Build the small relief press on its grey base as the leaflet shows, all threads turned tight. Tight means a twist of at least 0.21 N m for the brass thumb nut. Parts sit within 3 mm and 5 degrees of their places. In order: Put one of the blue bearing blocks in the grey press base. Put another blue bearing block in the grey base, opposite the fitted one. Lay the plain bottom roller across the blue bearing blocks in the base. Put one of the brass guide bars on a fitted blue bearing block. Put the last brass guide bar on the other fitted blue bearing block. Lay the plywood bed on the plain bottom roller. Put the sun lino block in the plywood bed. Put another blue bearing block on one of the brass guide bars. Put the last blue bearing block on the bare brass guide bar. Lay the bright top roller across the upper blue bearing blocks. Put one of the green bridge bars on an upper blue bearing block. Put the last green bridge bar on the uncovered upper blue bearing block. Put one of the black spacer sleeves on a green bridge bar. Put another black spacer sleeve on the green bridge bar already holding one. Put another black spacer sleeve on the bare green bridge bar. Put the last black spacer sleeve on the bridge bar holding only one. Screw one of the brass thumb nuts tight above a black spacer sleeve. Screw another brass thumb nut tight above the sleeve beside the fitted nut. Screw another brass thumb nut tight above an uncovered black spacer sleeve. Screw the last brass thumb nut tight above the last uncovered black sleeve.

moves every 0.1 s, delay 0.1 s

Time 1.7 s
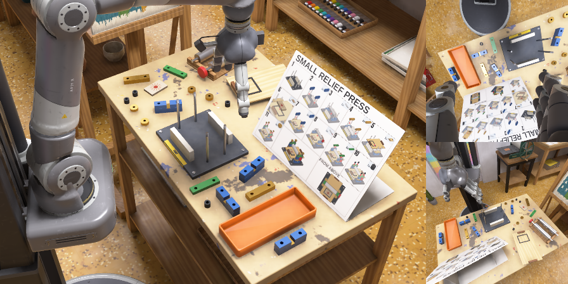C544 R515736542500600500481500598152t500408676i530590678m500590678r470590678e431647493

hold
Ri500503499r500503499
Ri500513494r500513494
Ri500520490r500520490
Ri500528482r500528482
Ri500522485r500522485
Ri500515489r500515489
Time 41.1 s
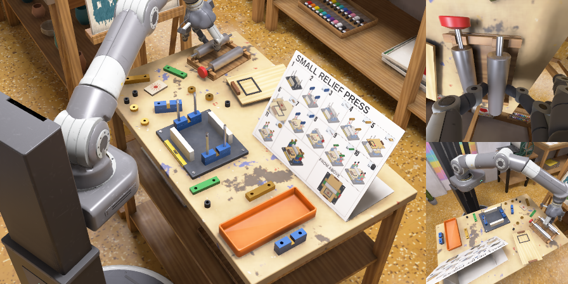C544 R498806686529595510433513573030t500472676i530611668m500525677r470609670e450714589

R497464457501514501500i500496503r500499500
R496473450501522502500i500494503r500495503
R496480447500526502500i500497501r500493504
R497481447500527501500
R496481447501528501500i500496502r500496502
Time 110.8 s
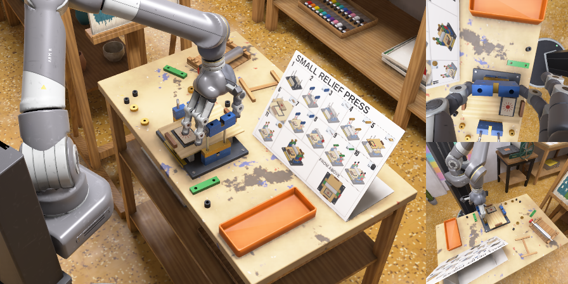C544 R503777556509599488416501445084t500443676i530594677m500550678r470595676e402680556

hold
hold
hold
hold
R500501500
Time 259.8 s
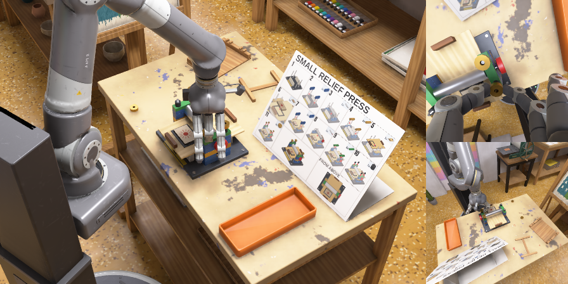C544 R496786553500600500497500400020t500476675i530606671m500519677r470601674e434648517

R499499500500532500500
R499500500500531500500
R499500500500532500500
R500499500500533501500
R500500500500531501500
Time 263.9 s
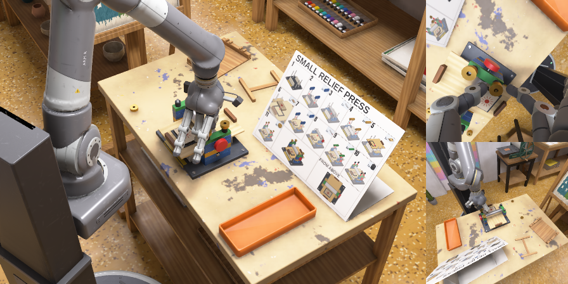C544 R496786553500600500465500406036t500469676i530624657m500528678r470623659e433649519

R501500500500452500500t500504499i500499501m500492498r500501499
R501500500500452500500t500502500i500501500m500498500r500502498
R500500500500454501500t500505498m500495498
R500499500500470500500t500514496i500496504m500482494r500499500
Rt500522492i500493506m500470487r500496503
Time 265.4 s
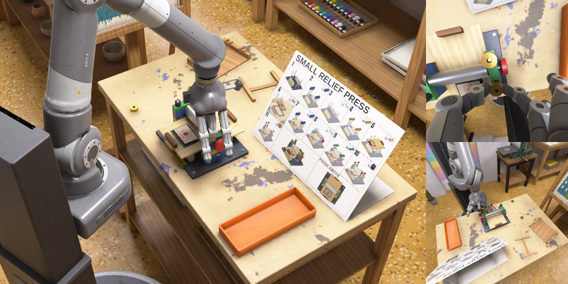C544 R496786553500600500519500402020t500476675i530600674m500519677r470603673e434648518

R500500500500524500500i500496502r500505497
R497500500500516501500
R495500500500512501500
R495500500500511501500
R495500501500511500500
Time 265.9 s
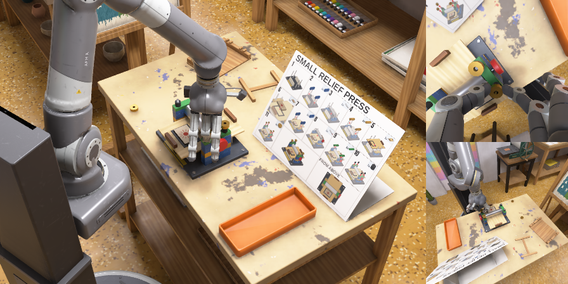C544 R497786553500600500482500402019t500477675i530595676m500519677r470608671e433649519

R495500501500512500500
R495500501500519501500
R495500501500526501500
R496500501500519500500
hold
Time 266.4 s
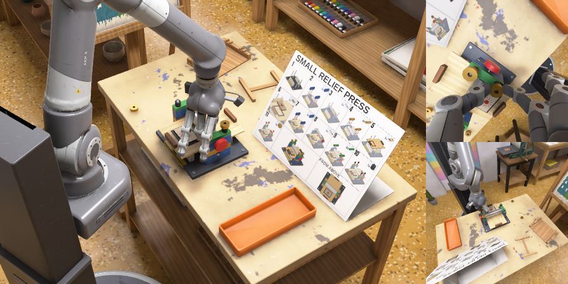C544 R497786553500600500451500413020t500476675i530595676m500519677r470608670e432649520

hold
Rt500518493m500474488
Rt500507498m500489497
Rt500499500m500501500
Rt500498500m500502500
Rt500497500m500503500
R499498500t500497500m500503500
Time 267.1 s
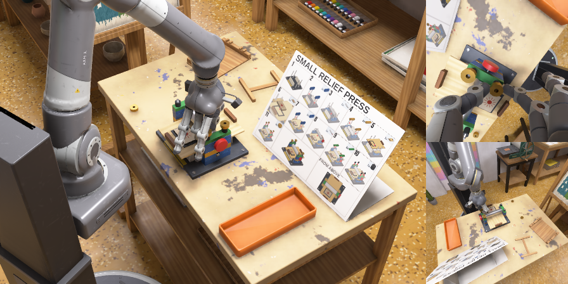C544 R496786553500600500449500414025t500473676i530595676m500522678r470608670e432649520

R499487502t500495500i500513493m500507500r500507495
R499476506500498500500i500518490m500506500
R496474521500487500500t500498500i500523486r500513490
R494480536500475500500t500499500i500516489
R494491540500464501500i500512491r500509492
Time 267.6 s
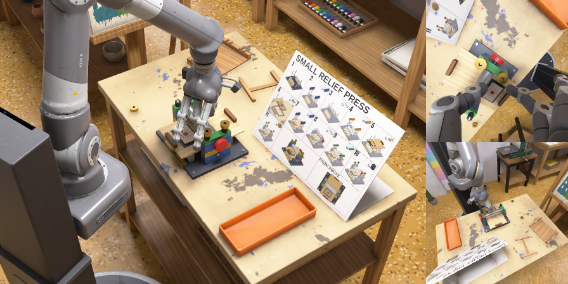C544 R494775562501600500467500406036t500469676i530617663m500528678r470619662e429647516

R495499536500457501500i500507494
R495503532500456500500
R494504531501456500500r500505496
R495504531501455500500i500502498
R495505531501455500500
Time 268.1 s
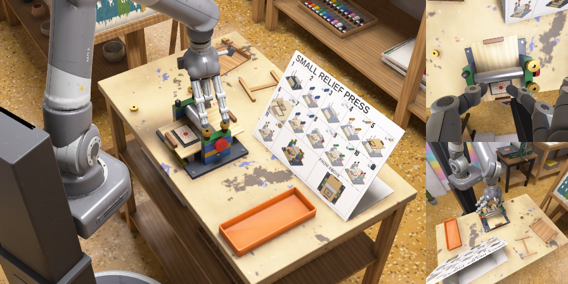C544 R491776581500600500550500413036t500469676i530623659m500529678r470624658e432650526

R495505531500456500500i500502498r500501499
R495505531500455500500i500503497
R495505531501455500500
R495505530501456500500
R495505531501455500500
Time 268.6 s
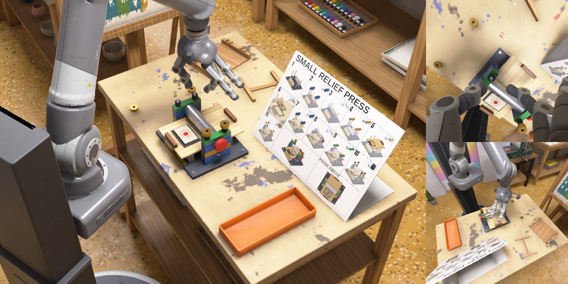C544 R489779598500600499599500483036t500469676i530622659m500529678r470625657e437655535

R495506531501455500500
R495507531500456500500
R495508530500456500500
R495509530501455500500
R495510530501455500500
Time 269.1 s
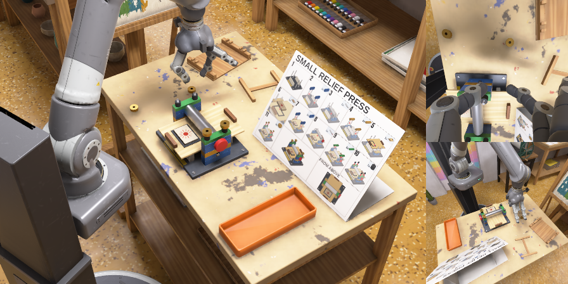C544 R486783614500600499581500558036t500469676i530622659m500529678r470625657e442660542

R495512529501456500500
R495514528500456500500
R496516527500455500500
R496519526501456500500
R497524523501459500500
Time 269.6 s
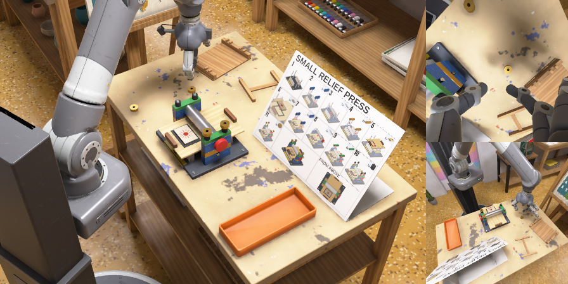C544 R483792631500600499498501600036t500469676i530622659m500529678r470625657e452672553

R497529521501463500500
R497529514501475500500
R499525507501488500500
R500514502501496500500
R500504500
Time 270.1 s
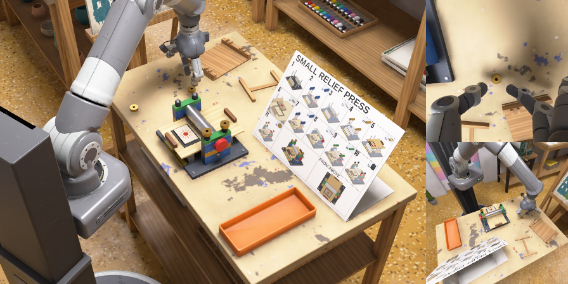C544 R482806638499600499458500591036t500469676i530622659m500529678r470625657e458682560

hold
hold
R500502500500496500500
R500504500500492500500
R500507500500489500500
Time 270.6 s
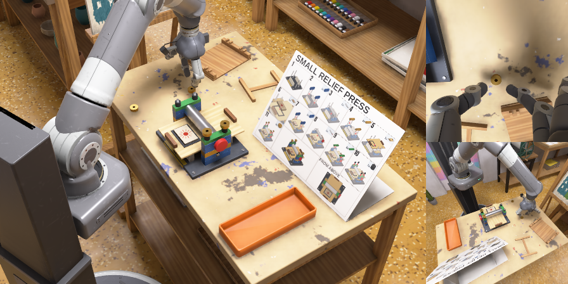C544 R482806638499600500454500589036t500469676i530622659m500529678r470625657e458682560

R500510499500487500500
R500515499500488500500
R500519500500491500500
R500518500
R500513500t500504500i500502498m500496500
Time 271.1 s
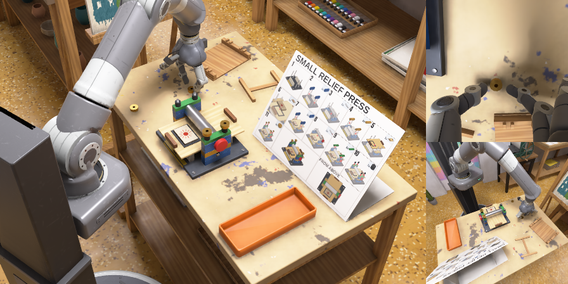C544 R482815638499600499437500578036t500469676i530622659m500529678r470625657e461687562

R500507500t500511500m500489500
Rt500503499i500502498m500496499r500499501
Rt500502500i500503497m500498500r500499500
Rt500501500m500498500
Rt500505499i500502498m500492498r500497502
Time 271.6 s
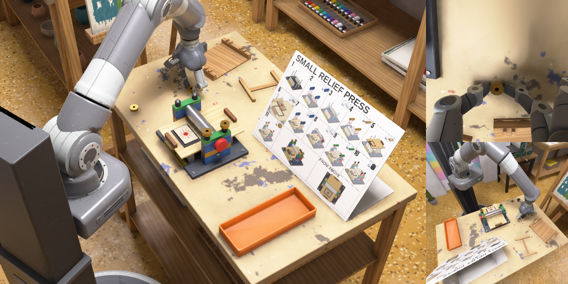C544 R482817638500600500438500578026t500474676i530621660m500523678r470623658e462688562

Rt500509498i500498502m500486496r500495505
R501498499t500510497i500494505m500485495r500493506
R501489498i500492506r500492506
R500478496500498500500t500510497i500492506r500492506
R501468487500489500500i500493505r500492505
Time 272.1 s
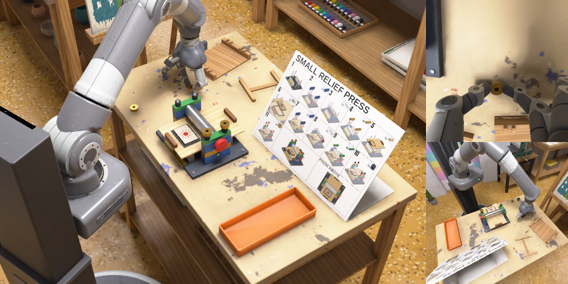C544 R482812637500600500437500577021t500476675i530613667m500520678r470614665e461684560

R502464476500479500500i500494504r500492505
R503463469500473500500t500509497i500495503r500492505
R503464466500469500500r500492505
R504466466499466500500i500496502r500492505
R504466466499466500500i500496502r500492504
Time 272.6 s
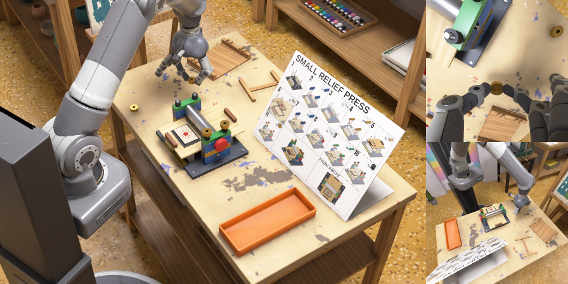C544 R483794623500600501409500541021t500476675i530606671m500521678r470604672e461671545

R504467465499466501500i500495503r500493503
R504469463499467501500i500495502r500495502
R504475462499469500500
R503484464499473500500
R502500475499482501500i500496502r500498501
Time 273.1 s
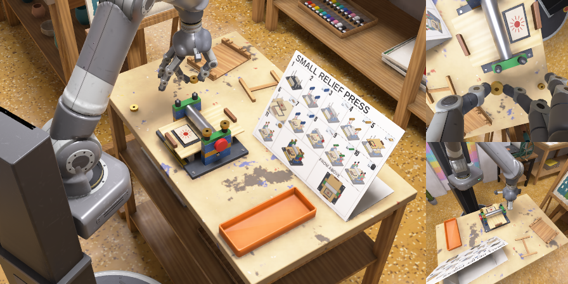C544 R486777601501600501403501475021t500476675i530599674m500521678r470596675e456656521

R501512487499492501500
R501511496499497500500
R500504499
hold
hold
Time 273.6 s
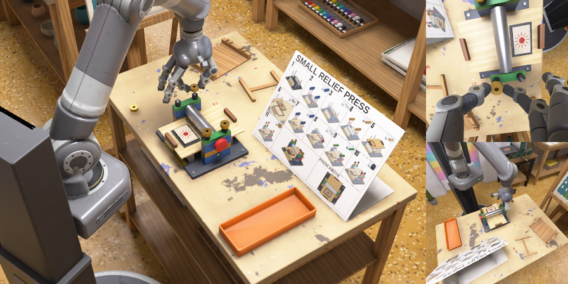C544 R486781597500600500406500467021t500476675i530595676m500521678r470595676e457656521

R501504500499501501500
R501508500
R501508501
R500506501
R500503500500505500500
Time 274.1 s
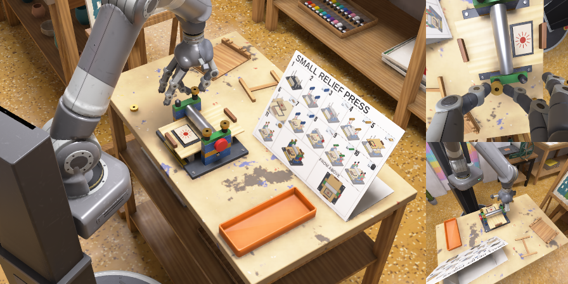C544 R486784597499600499405499468021t500477675i530595676m500521678r470594676e459658522

R500501500500514500500
R500502500500530500500
R500501500500544500500
R500501500500550500500
R500501500500551500500
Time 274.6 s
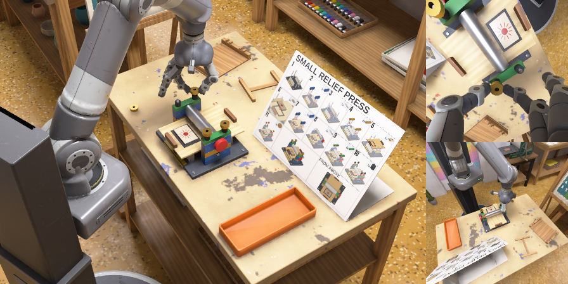C544 R486784597499600500405499530021t500477675i530595676m500521678r470594676e455657524

R500501500500552500500
R501501500500552500500
R501501500500551500500
R501501500500551500500
R501501500500551500500
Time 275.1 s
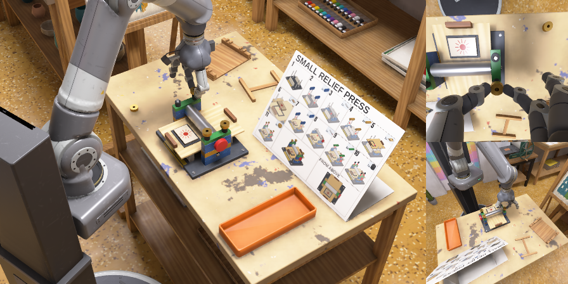C544 R486784597499600501473499596021t500477675i530595676m500521678r470594676e450656527

R501501500500551500500
R501501500500551500500
R501501500500551500500
R501501500500551500500
R501501500500551500500
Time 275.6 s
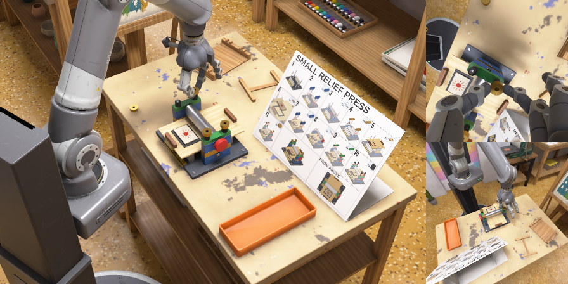C544 R486784597500600501566499575021t500477675i530595676m500521678r470594676e445655530

R501501500500551499500
R501501500500551499500
R501501500500551500500
R501501500500551500500
R500501500500552500500
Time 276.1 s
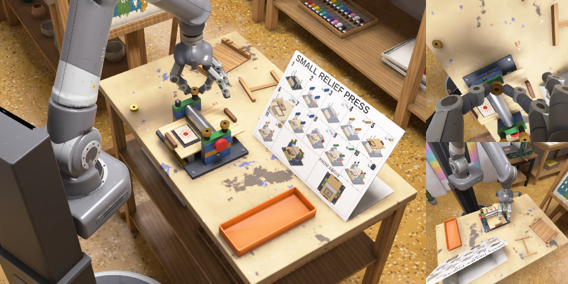C544 R487784597501600501600499496021t500476675i530595676m500520678r470594676e440655533

R500501499500551500500
R501501499500551500500
R500501500500551500500
R500501500500551500500
R500501500500552500500
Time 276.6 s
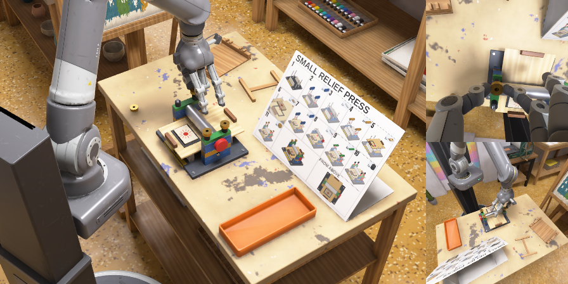C544 R486784597501600500542499409021t500476675i530595676m500520678r470594676e434656538

R500501500499553500500
R500500500499554500500
R500501500500554500500t500507498i500499500m500489497e492503507
R500501500500553500500t500503499m500496499
R500501500500551500500t500499500i500501500m500501500
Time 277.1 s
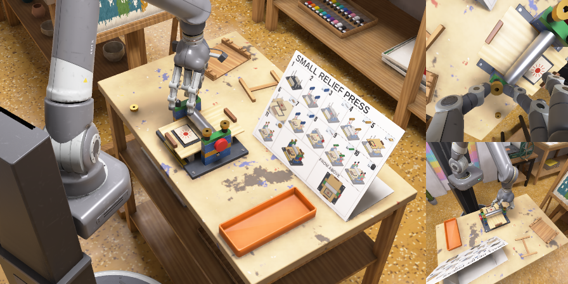C544 R486784597499600499442499418021t500476675i530594676m500521678r470594676e429658542

R500501500500532499500t500498500i500501500m500502500
R500501499500511500500t500496500m500503500
Rt500495500m500504500
R501500500t500494500i500513493m500505500r500514493
Rt500497500i500520488m500504500r500517491
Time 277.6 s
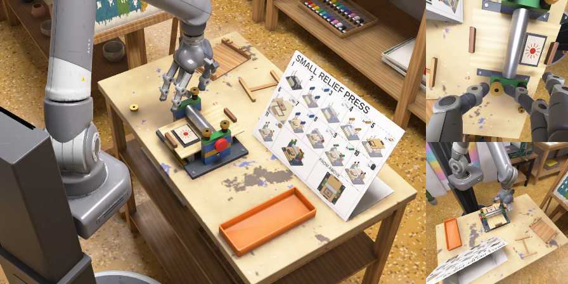C544 R486784597499600499421499439031t500471676i530598675m500526678r470597675e427658544

Rt500498500i500520487r500517490
R499500499500498499500i500515490r500516489
R499501499501494499500i500511491m500501500r500514489
R499501499501478500500i500508494r500511492
R501500499500460500500i500505496r500506495
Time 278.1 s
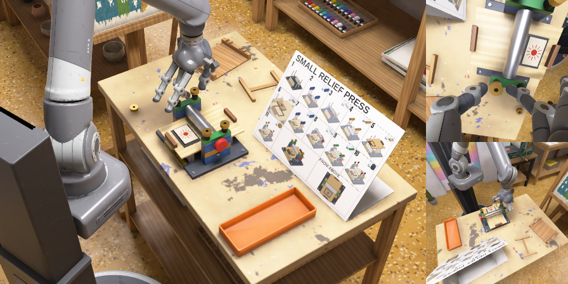C544 R486785597500600500432500426036t500469676i530622659m500528678r470622659e428657542

R502500500500450500500
R501500500500448500500r500501499
R501500500500449500500
R501500500500449500500
R501499500500448501500
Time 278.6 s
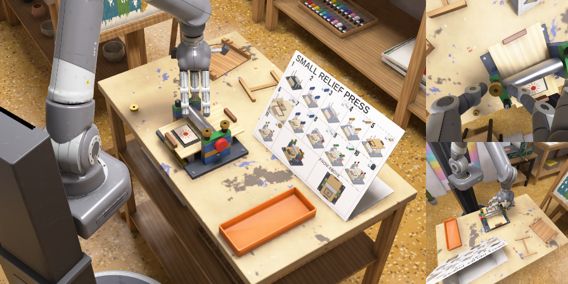C544 R487785597500600500525499403036t500469676i530624657m500528678r470625657e434656538

R500499500500448501500
R500500500501449500500
R501500500501449500500
R501500501500448500500
R501500501500448500500
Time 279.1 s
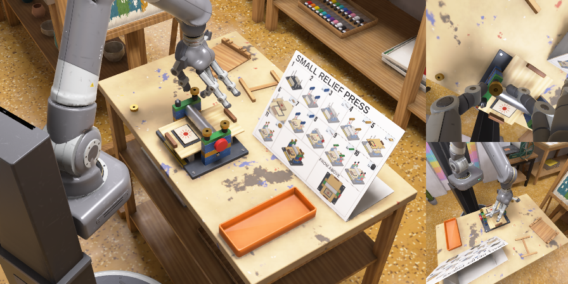C544 R487785597500600500596500471036t500469676i530624657m500528678r470625657e439656535

R500500501500449500500
R500500501500449500500
R500500501500448500500
R499500500500448500500
R499500500500449500500
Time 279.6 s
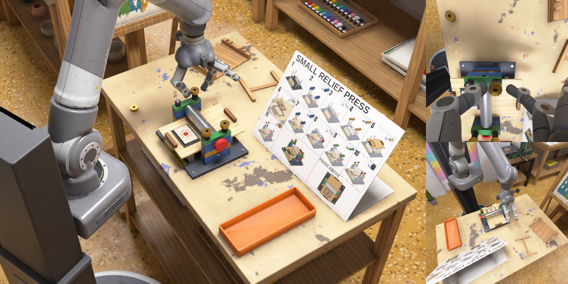C544 R487785598500600500575500566036t500469676i530624657m500528678r470625657e444656531

R499500500500449500500
R500500500500449500500
R500500500500449500500
R499500500500448500500
R499500500500448500500
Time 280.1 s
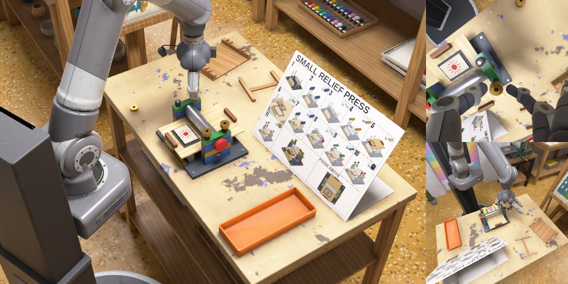C544 R486785598500600500484500599036t500469676i530624657m500528678r470625657e449656528

R499500500500449500500
R499500499500449500500
R500500499500449500500t500502500m500497500e512502492
R500500499500448500500t500504500m500495500
R500500499500448500500
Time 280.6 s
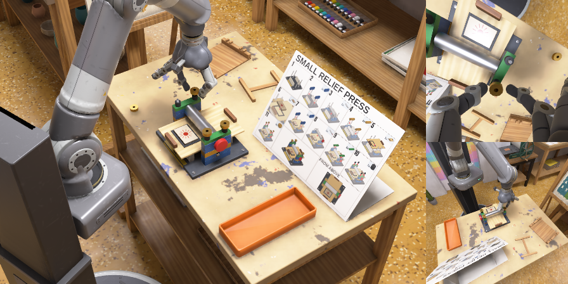C544 R486785597500600500408500538033t500471676i530624657m500526678r470625657e455657524

R499500499500449500500t500504500m500495500
R500500499500449500500t500504500
R501500500500477500500t500501500m500498499
R500500501500520500500t500503499i500498501m500494498r500497503
R499500502500545500500t500506498i500494505m500488496r500493506
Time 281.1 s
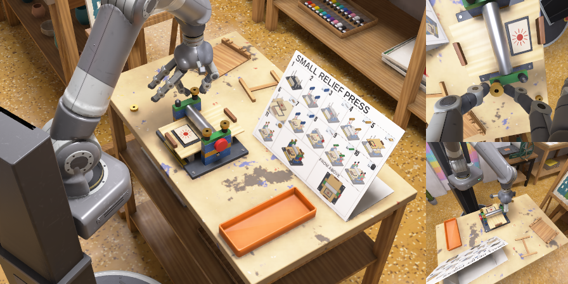C544 R486785597499600500402499483026t500474676i530624657m500523678r470625657e458658522

R499499501500552500500t500508497i500492506m500486495
R501499500500553500500t500508497i500492506m500489496r500492506
R501500500500552500500t500510497i500492506m500489496r500492506
R501499500500552500500i500492505m500488496r500492506
R501499500500552500500i500492505r500492505
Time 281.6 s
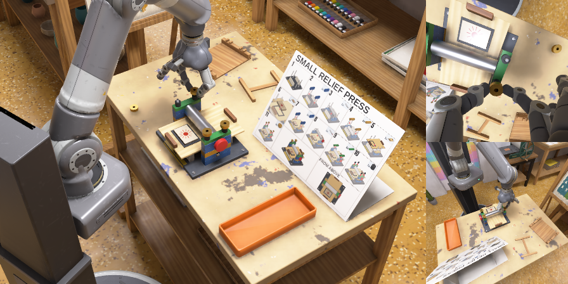C544 R486785598500600500440500580021t500475675i530612666m500520677r470613666e452656526

R501499500500552500500i500492505r500492505
R501499500500551500500i500492505r500492505
R501499500500551500500i500492505r500492505
R501499500500552500500i500492504r500492504
R501500500500552500500i500492504
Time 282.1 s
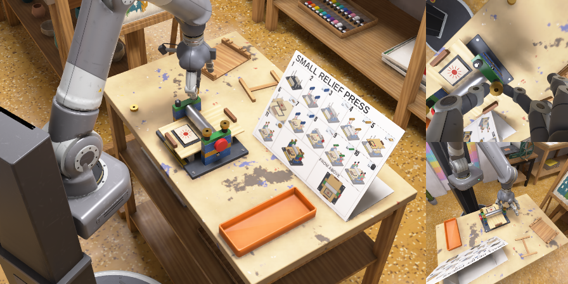C544 R487785598500600500527500596021t500475675i530602673m500520677r470602673e448656529

R501500500500551500500
R501499500500551500500i500496502r500496502
R501499500500552500500
R501500499500552500500
R501500499500552500500
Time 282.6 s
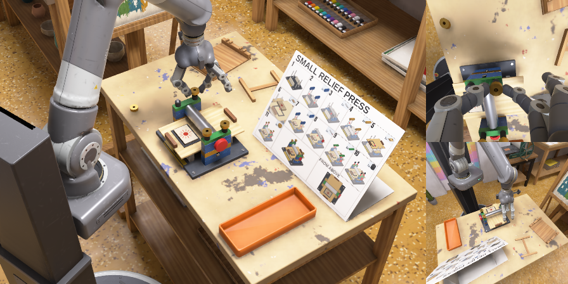C544 R487785597500600500598500518021t500475675i530595676m500519677r470595676e442656533

R500500499500551500500t500509497m500490496
R500500499500551500500
R500500499500552500500
R500500499500552500500
R500500499500552500500
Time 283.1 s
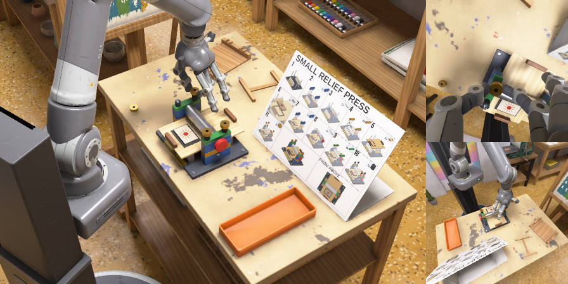C544 R487785597500600500567500426021t500475675i530595676m500519677r470595677e436656537

R500499499500551500500
R500499500500552500500
R500500500500552500500e493502505
R500500500500551500500
R500499500500552500500t500505498m500493498
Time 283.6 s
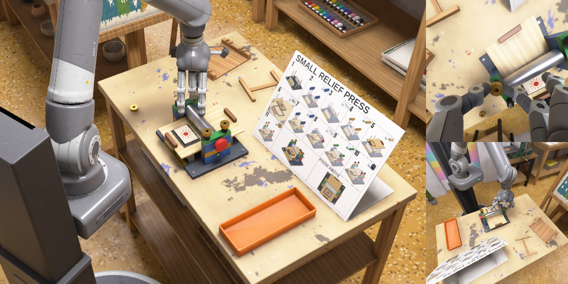C544 R486785597500600500473500404021t500475675i530595676m500520677r470595677e431657540

R499500500500553500500t500501500m500499500
R500500500500545500500t500498500m500501500
R500499499500524500500t500497500m500502500
Rt500496500m500503500
R500500500499500500500t500496500m500503500
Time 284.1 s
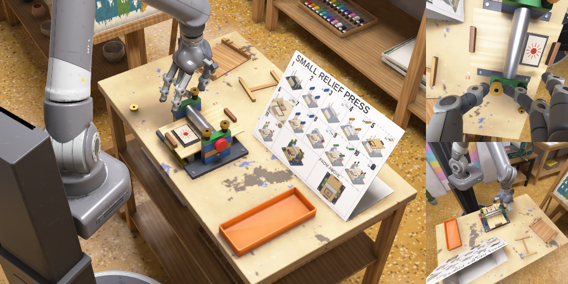C544 R486785597500600501421500438026t500473676i530595676m500522677r470595677e427658543

Ri500505497m500504500r500506497
R500501500500500500500i500516491m500504500r500517491
Ri500520488m500504500r500519489
Ri500520488r500516490
R500500500500491500500i500516489r500513491
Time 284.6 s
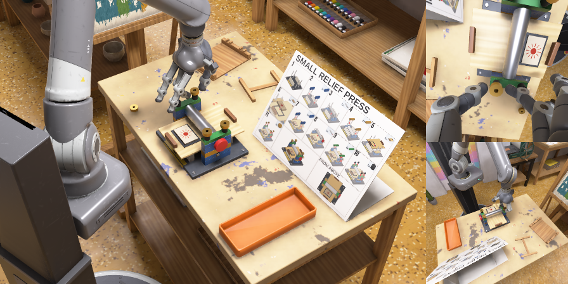C544 R486785597500600500421500438034t500470676i530610667m500527678r470610668e427658543

R500500500500469500500i500510492r500511491
R501499499500452500500i500505495r500508493
R501499499500447500500r500505495
R501500500500448500500i500502498
R501500500500449500500
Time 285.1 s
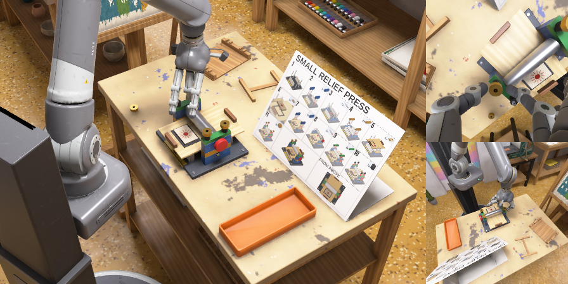C544 R486785597500600500483500401035t500470676i530623658m500528678r470623658e431657540

R501500500500449500500
R500500500500448501500r500501500
R500499501500448501500
R501499501500449500500
R501500500501449500500
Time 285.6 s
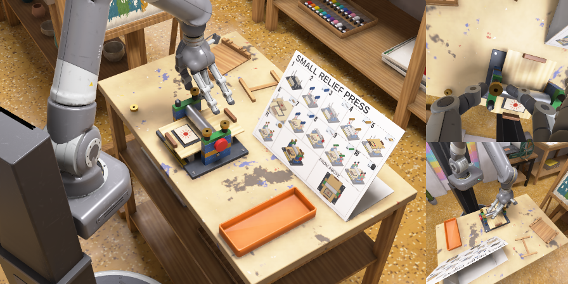C544 R487785597500600500581500441035t500470676i530624657m500528678r470625656e438656536

R500500500500448500500
R500500501500448500500
R500500502500449500500
R500500501500449500500
R500500500500448500500
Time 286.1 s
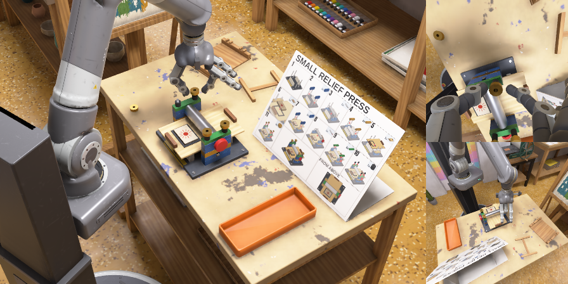C544 R487785598500600500596500528035t500470676i530624657m500528678r470625657e442656533

R500500500500448500500
R500500500500449500500
R499500500500449501500
R499500500500448500500
R500500500500448500500
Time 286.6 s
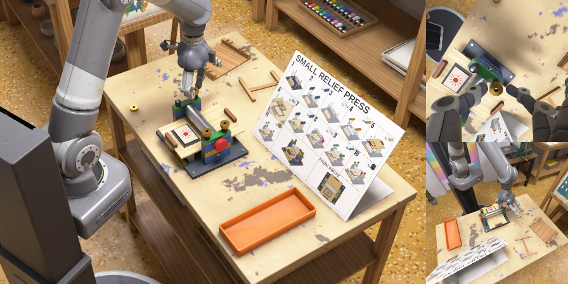C544 R487785598500600500526500596035t500470676i530624657m500528678r470625657e447656530

R499500500500449500500
R499500500500449500500
R499500499500448500500
R500500499500448500500e512502493
R500500499500449500500t500505500m500496500
